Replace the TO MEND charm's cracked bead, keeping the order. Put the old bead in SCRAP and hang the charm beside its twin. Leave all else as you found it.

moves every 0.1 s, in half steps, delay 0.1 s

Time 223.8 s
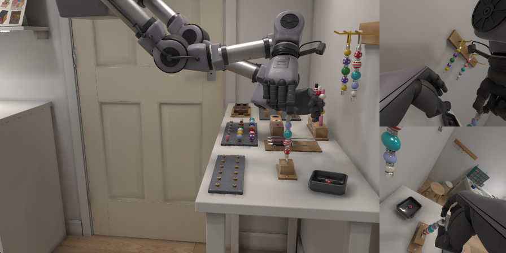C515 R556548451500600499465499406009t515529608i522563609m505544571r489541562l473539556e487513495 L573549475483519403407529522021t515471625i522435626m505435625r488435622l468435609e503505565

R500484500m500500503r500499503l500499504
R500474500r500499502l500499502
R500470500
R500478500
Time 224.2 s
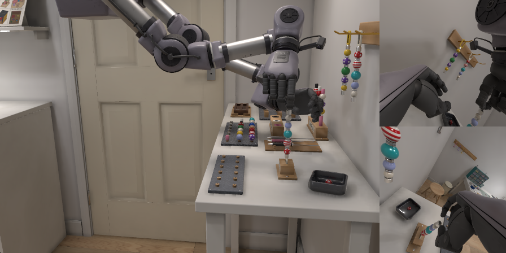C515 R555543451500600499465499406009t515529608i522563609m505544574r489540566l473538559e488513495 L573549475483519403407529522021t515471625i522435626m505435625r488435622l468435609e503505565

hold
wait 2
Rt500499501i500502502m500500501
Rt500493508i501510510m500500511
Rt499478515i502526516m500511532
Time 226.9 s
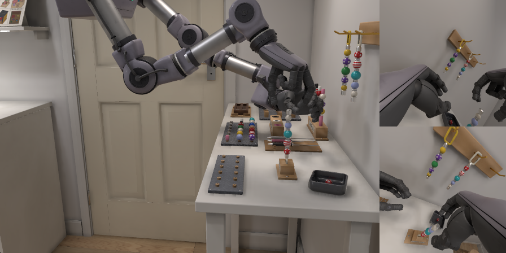C515 R557540451500600499594500465040t515516625i523571626m505572626r489540566l473538559e465527482 L573550475483519403407529522021t515471625i522435626m505435625r488435622l468435609e503505565

R497502499503414501500t500511500i500495500m500495500
R497502499501414502500t500501499i500497499m500498499
R499500498501416502500t500504499i500495499m500494499r500500499l500500499
R499502498503414501500i500499500m500497500r500500501l500500501
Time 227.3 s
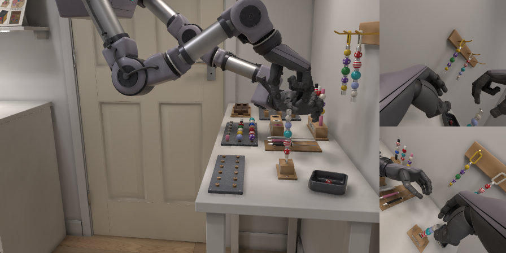C515 R556540451500600499596500528025t515525624i522564625m505566625r489540566l473538559e465524465 L573550475483519403407529522021t515471625i522435626m505435625r488435622l468435609e503505565

R500502496503412501500t500504500l500500501
R500502496501414502500t500503500r500500501
R501502497501412502500i500499500m500499500r500500499l500500499
R501502497501414502500t500500501i500501500m500501500r500500499
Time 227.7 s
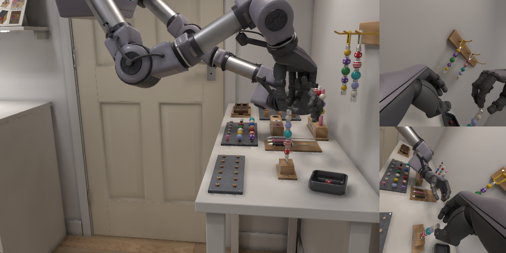C515 R556541451500600499560500580020t515529624i522564625m505563625r489540566l473538560e474515457 L573550475483519403407529522021t515471625i522435626m505435625r488435622l468435609e503506565

R499500498501420502500t500501500m500501500
R500500500501448502500t500501500i500501500
R500502500l500500501
R498510501
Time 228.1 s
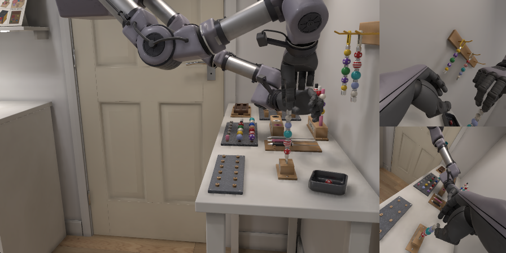C515 R556541451500600500517500599020t515529624i522564625m505564625r489540566l473538559e484507458 L573549475483519403407529522021t515471625i522435626m505435625r488435622l468435609e503505565

R500512500
R500514500
R500512500
R500510500
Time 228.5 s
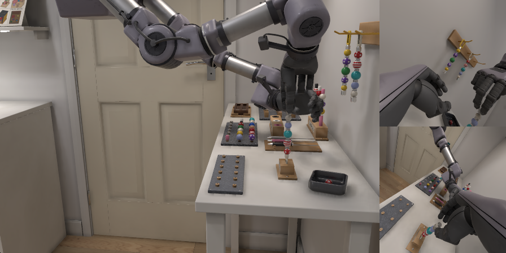C515 R556543451500600500517500598020t515530624i522564625m505564625r489540566l473538560e484508458 L573549475483519403407529522021t515471625i522435626m505435625r488435622l468435609e503505565

R500506500
hold
hold
Rt500501500i500498500m500498500
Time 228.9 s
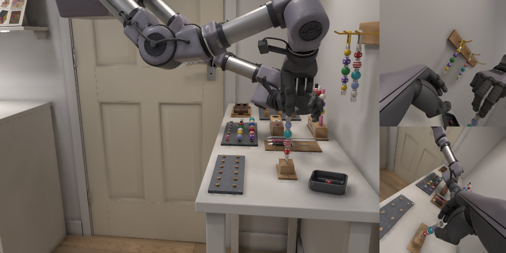C515 R556545451500600500518500598019t515530624i522564625m505564625r489540566l473538560e484508458 L573549475483519403407529522021t515471625i522435626m505435625r488435622l468435609e503505565

Rt500505500i499495500m500495500
Ri499495500m500495500
Rt500504500i499494500m500495500
Rt500504500i499494500m500495500
Rt500504500i499494500m500495500
